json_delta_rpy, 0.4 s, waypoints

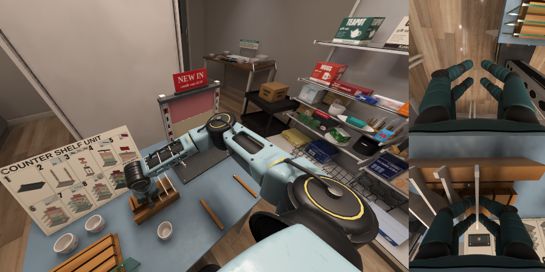R 502 -54 804, 26 -1 -97, 6 100 0, 0, tips 19 -6 130, 19 7 131, -19 8 131, -19 -6 131. L 205 500 983, 0 0 -100, 0 -100 0, 12, tips 19 15 131, 19 -14 131, -19 -14 131, -19 14 131. Base. Head -40 40. Camera 117 -53 1386, 59 -49 -64, -64 -77 0

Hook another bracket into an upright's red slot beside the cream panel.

{"right": {"position": {"x": 0.2, "y": 0.2, "z": 22.0}, "thumb": {"thumb_x": 0.0, "thumb_y": 21.1, "thumb_z": -11.8}, "index": {"index_x": 0.0, "index_y": -31.4, "index_z": -21.8}, "middle": {"middle_x": 0.0, "middle_y": -31.9, "middle_z": -21.9}, "ring": {"ring_x": 0.0, "ring_y": 29.5, "ring_z": -20.7}}, "left": {"position": {"x": -0.1, "y": -0.1, "z": 0.0}, "thumb": {"thumb_x": 0.0, "thumb_y": 0.2, "thumb_z": 0.1}, "index": {"index_x": 0.0, "index_y": 0.0, "index_z": 0.1}, "middle": {"middle_x": 0.0, "middle_y": 0.0, "middle_z": 0.1}, "ring": {"ring_x": 0.0, "ring_y": 0.4, "ring_z": 0.1}}, "base": {"forward": -0.1, "left": -0.1, "turn_left": 0.0}}
